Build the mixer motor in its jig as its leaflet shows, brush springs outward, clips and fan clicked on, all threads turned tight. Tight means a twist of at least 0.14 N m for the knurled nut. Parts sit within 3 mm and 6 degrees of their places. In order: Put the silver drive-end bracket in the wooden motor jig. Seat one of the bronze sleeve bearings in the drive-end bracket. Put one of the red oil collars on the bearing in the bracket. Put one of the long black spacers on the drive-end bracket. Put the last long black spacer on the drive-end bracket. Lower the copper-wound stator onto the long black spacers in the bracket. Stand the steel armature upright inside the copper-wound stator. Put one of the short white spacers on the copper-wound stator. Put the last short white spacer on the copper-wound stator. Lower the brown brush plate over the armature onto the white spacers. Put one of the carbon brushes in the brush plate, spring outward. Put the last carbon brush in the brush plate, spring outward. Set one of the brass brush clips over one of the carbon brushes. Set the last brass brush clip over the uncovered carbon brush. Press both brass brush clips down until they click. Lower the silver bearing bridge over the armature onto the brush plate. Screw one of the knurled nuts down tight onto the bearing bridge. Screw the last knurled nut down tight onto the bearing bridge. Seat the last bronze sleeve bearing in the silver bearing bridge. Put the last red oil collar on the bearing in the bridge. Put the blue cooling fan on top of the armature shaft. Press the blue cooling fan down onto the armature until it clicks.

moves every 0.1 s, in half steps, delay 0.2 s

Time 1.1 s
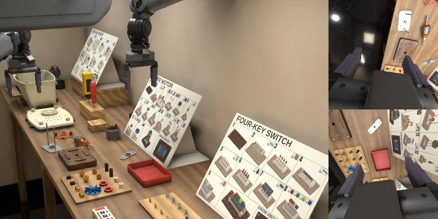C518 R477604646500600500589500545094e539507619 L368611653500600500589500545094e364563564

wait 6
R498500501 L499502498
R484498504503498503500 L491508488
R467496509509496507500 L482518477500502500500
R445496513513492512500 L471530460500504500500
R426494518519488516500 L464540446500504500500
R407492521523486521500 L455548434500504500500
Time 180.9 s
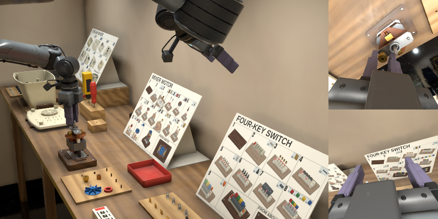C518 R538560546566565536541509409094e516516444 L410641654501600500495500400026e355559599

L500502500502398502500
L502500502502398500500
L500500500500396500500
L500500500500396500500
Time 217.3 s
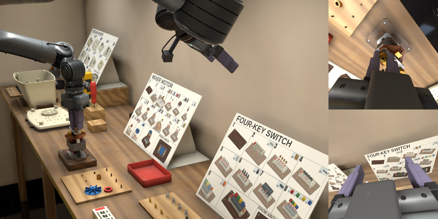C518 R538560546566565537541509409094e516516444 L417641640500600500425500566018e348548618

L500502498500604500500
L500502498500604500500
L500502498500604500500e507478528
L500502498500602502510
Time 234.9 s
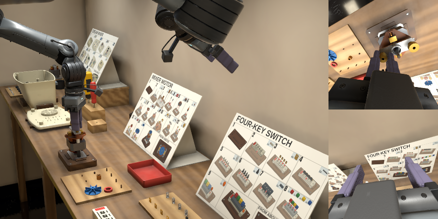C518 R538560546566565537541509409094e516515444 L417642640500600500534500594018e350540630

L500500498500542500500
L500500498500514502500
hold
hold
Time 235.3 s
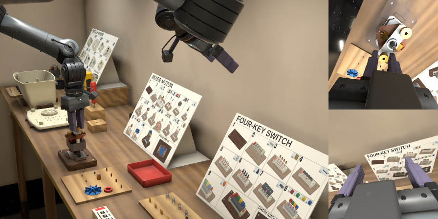C518 R538560546566565536541509409094e516515443 L417642639499600500565500576025e351537633

hold
L500500500
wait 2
L500500500500468498500
L500500500500436498500
L500500500500414500500
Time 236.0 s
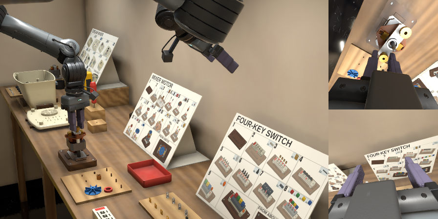C518 R538560546566565536541509409094e516515443 L418642639500600500556500583025e351538632

L502500500500402500500e493526470
L500502500500396500500
L498502498500396500500
L500500500500396500500
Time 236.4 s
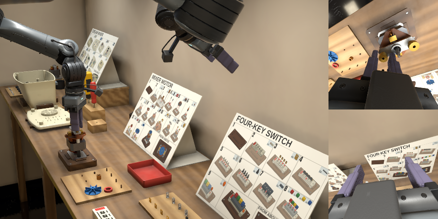C518 R538560546566565536541509409094e516516444 L417642639500600500488500599025e349543626

L500500500500396500500e498528462
L500500500500396500500
L500500500500396500500
L500500500500396500500e504528452
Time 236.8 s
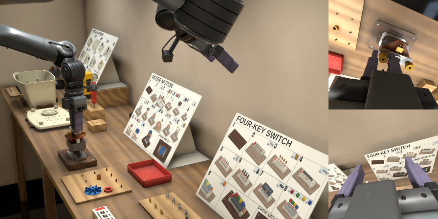C518 R538560546566565536541509409094e516516444 L417642639500600499427500568025e348548618

L500500500500396500500
L500500498500396500500
L502500502500396500500e513528441
L502500500500396502500
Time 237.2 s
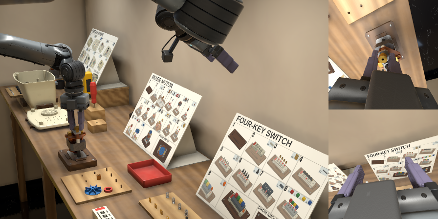C518 R538560546566565536541509409094e516516444 L417642639501600499400501495025e349554608

L500502498500396502500
L500500502502396500500
L500500500502396500500
L500500498500398500500
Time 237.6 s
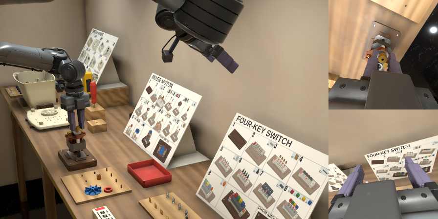C518 R538560546566565536541509409094e516516444 L418642639501600499435500424025e353560594

L500500500500398500500
L500500502500396500500
L500500500502396500500
L502500500502398502500
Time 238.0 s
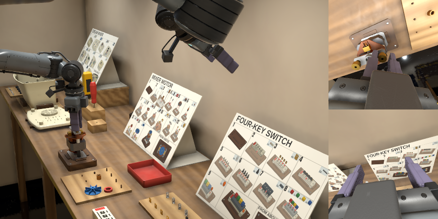C518 R538560546566565536541509409094e516516444 L417642639501600500519499402025e358562581

L500500500500398502500
L500498500500396500500
L500500500502396500500
L500500500502396500500
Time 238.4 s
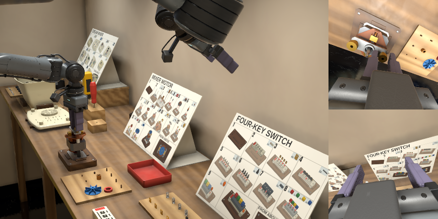C518 R538560546567565536541509409094e516516444 L417642639500600500578500437025e361563573

L502500502502398500500
L502500500500398500500
L500500500500398500500
L498500500500396500500
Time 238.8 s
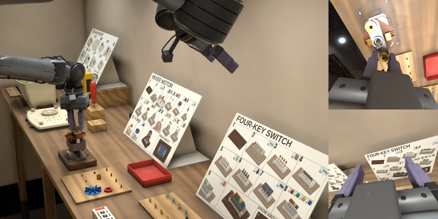C518 R538560546566565536541509409094e516516444 L417642639500600500599500512025e366563569

L500500500500396502500
L500500502500398502500
L502500502502400500475
L500500498502410500500
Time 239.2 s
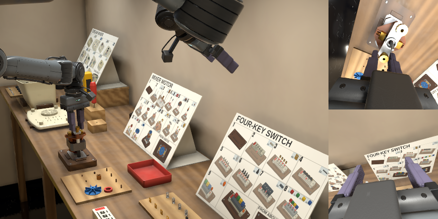C518 R538560546567565536541509409094e516516444 L417642639500600500560501580025e372563567

L500500498500426502500
L498500500500458502500
hold
hold
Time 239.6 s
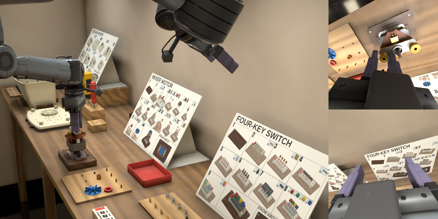C518 R538560546567565536541509409094e516516444 L417642640500600500502500600019e379562566

hold
L500500498
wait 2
L500500498498534500500
L500500498498568500500
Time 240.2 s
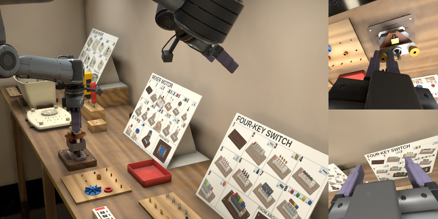C518 R538560546566565537541509409094e516516444 L418642640499600500500500600018e379562566

L500500498500588500500
L500500498500602500500
L500500498500608500500
L500500498500608500500
